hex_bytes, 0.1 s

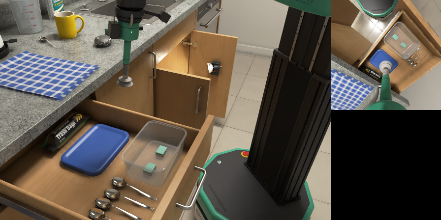R -106 397 684, -12 99 -6, 36 -1 -93, 40. Camera 1378, 1 58 82, 100 -1 0

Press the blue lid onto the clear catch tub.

72F7D487A7F77E4801000
